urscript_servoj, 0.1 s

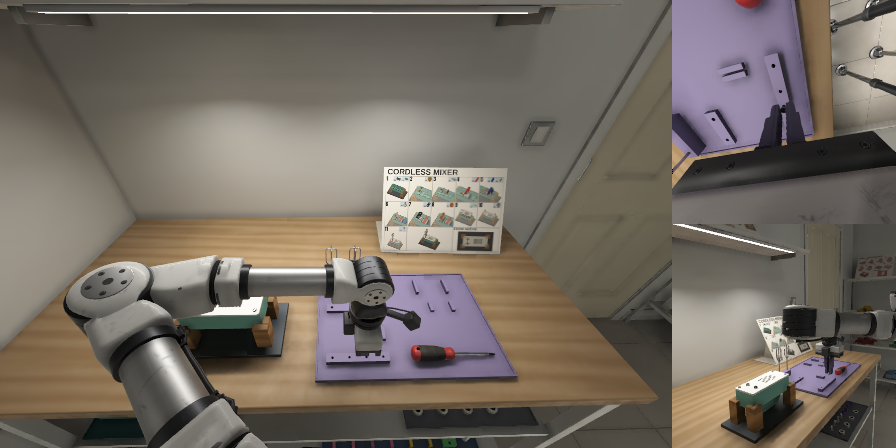R joints -42 95 94 139 90 83 6, 521 -148 75, 1 0 -100, -97 23 -1, 8. Torso joints 676. Base. Camera 255 -21 632, 78 -19 -60, -24 -97 0
servoj([-0.7256, 1.6661, 1.6334, 2.4322, 1.5638, 1.4558, 0.1012])
rq_move(237)
set_torso([0.676])
set_base([0.000, 0.000, 0.0000])

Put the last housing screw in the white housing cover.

servoj([-0.9512, 1.6826, 1.5759, 2.4692, 1.5041, 1.4806, 0.0407])
rq_move(254)
set_base([0.000, 0.000, -0.0001])
